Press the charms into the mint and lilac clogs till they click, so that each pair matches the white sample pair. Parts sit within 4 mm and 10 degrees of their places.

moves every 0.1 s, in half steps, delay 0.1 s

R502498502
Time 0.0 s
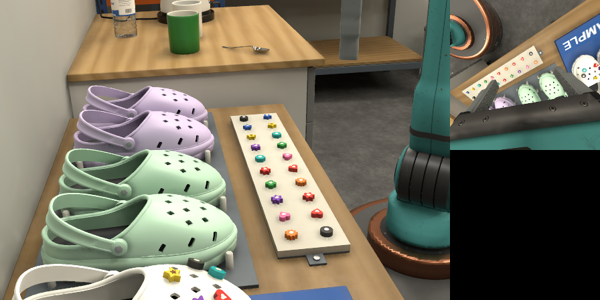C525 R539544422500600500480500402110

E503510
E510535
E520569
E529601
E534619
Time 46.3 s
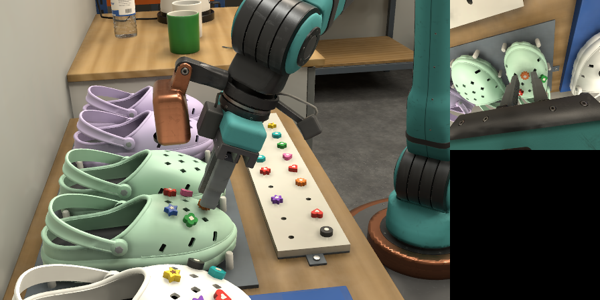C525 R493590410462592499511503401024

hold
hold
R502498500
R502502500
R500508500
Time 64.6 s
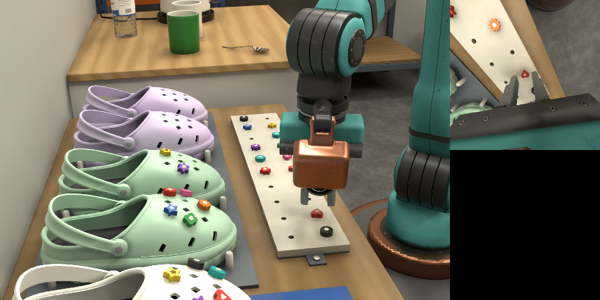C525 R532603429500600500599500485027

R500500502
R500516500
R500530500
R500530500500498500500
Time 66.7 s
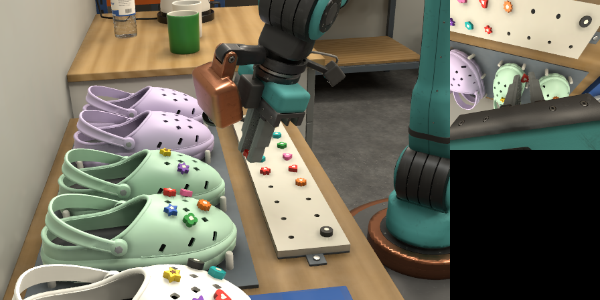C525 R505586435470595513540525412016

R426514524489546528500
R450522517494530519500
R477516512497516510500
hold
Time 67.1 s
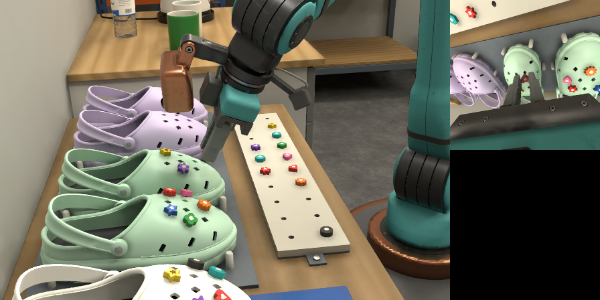C525 R491587439459589519505523403016

R500500502
hold
hold
R496508502
R492518504
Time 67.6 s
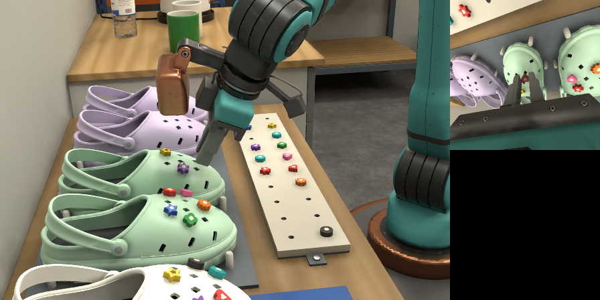C525 R490589439459589520502523403016

R488524506
R492518506
R498508504
R506502502
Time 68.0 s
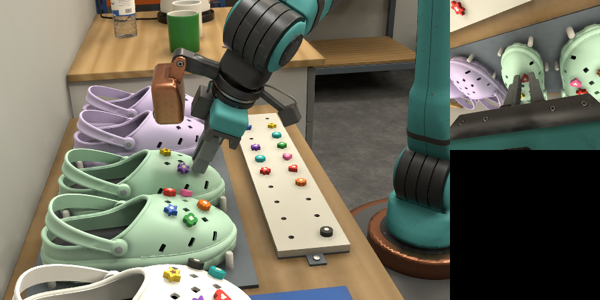C525 R488592440459589520502523403016

R506498500
R504498500
hold
hold
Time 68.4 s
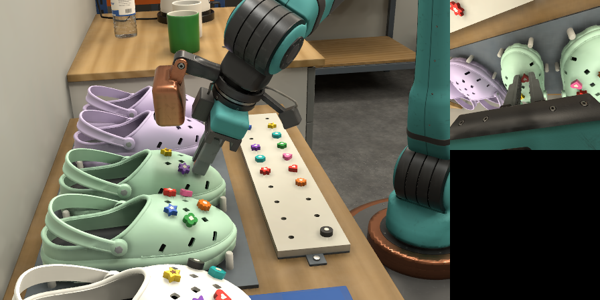C525 R488593440458589520502523403016

R502498502500500500510
R502498502500500500507
hold
hold
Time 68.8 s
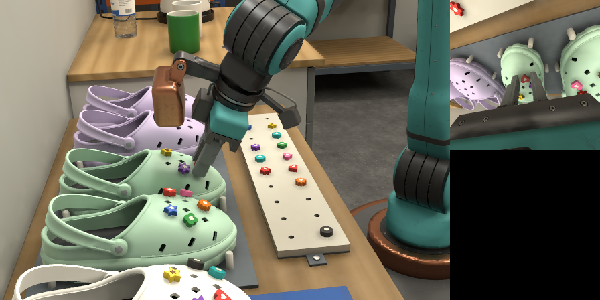C525 R488593440459589520502523403023

hold
R506488500
R508482498
R508480498
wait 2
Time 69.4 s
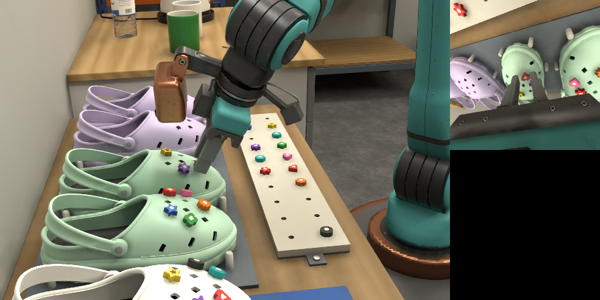C525 R489591440459589520502523403023

hold
R502498502500500500485
hold
hold
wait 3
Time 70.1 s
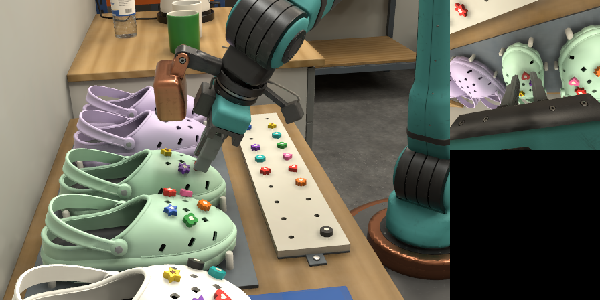C525 R489591440459589520502523403015

hold
R500504502
R498512502
R496524504
R494532504
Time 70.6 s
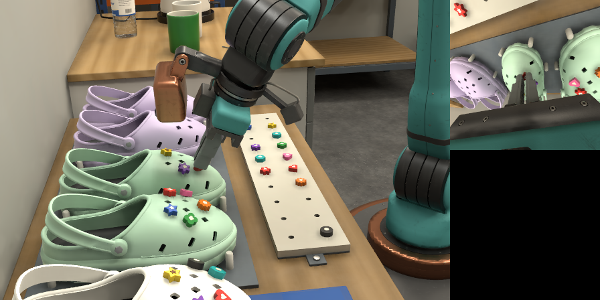C525 R489592440459589520502523403006

R494534504
R494534504
hold
hold
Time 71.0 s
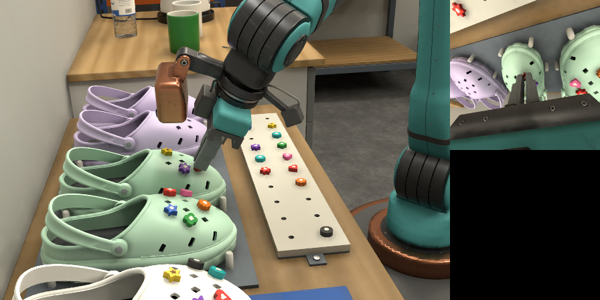C525 R489592440457588520502523403006

R502494498
R514460500498500496521
R534452527494502490500
R557458565488506484500
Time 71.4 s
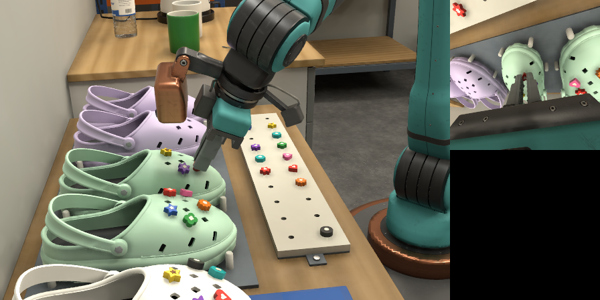C525 R489591439458589520502523403020

R572490603483510474500
R576516621479514466500
R577534629476516460500
R577544626476518458500
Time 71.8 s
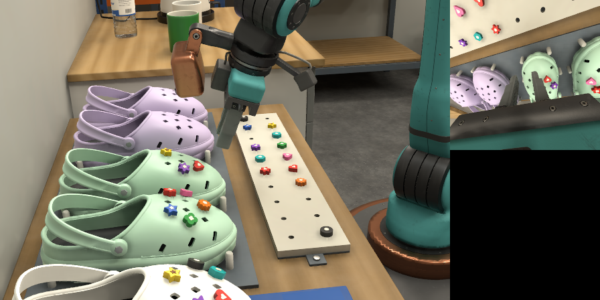C525 R499587453471595514500514401027

R568554611479516462500
R556560590483512469500
R538558560489508479500
R521548534495506486500
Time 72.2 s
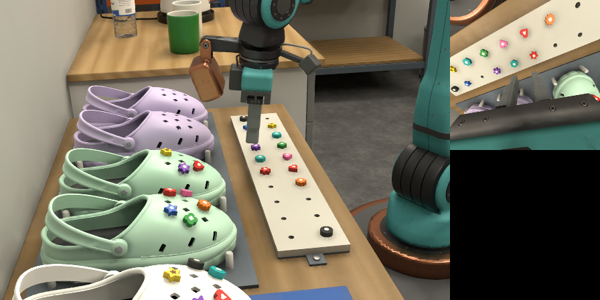C525 R511596473494600502492502400027

R509530513
hold
R502502502500500500500
hold
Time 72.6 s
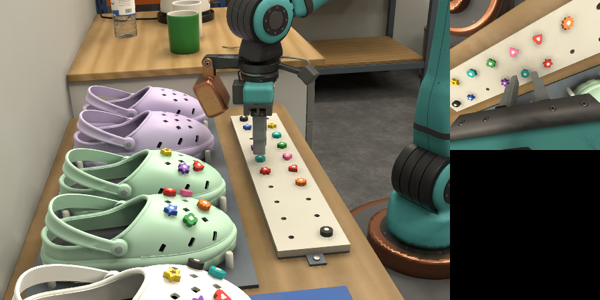C525 R513603477500600500489500401027

hold
R502514500
R502530500
R502532500
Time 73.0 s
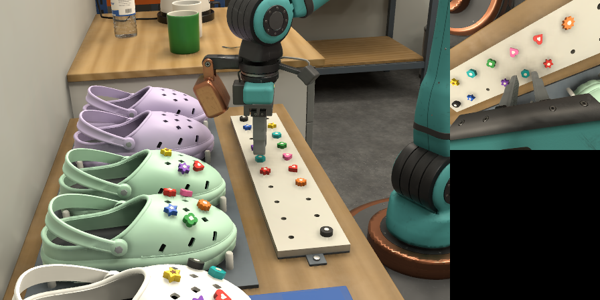C525 R513604477500600500490500401027

R502518500500500500473
hold
hold
hold
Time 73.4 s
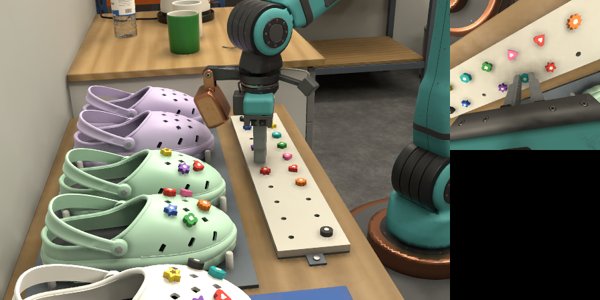C525 R513608477500600500490500401016

R500494502
R500472500496498502500
R496444496493494507500
R480410480484486520500
R458392458477478532500
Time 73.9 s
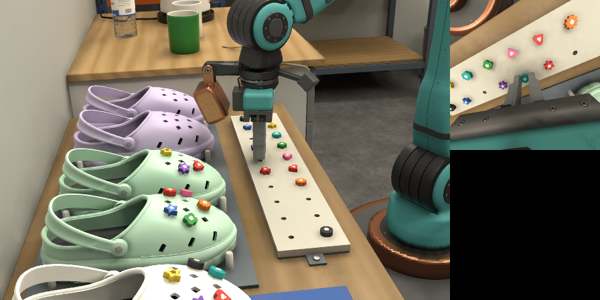C525 R513605477499600498491498400015

R431400431469472544500
R413424411466470551500
R406458402469472549500
R411484409475476544500
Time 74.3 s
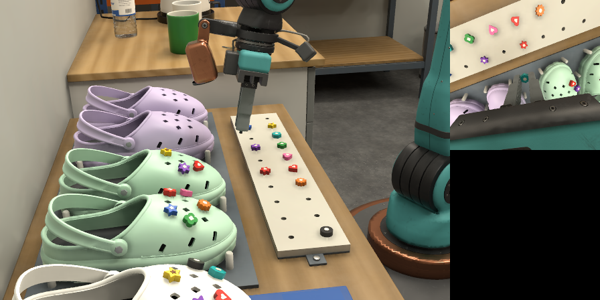C525 R503588467479596482507483402015

R431506430482482532500
R455520455488490520500
R478518479493496511500
hold
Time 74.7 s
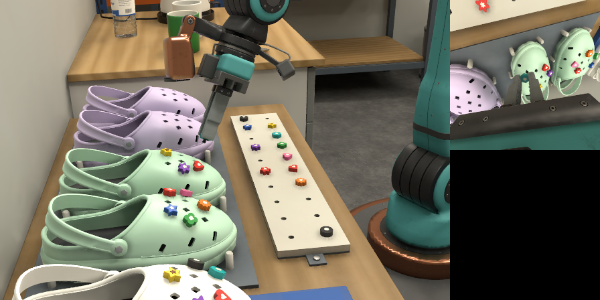C525 R490588454463587467523475406015

hold
hold
R499508498
R493516494
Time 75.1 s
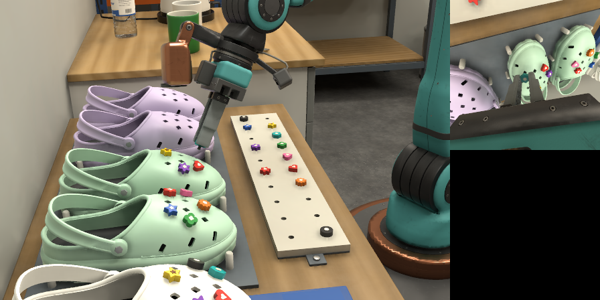C525 R489589453461586466524474407015

R490522491
R491518494
hold
hold
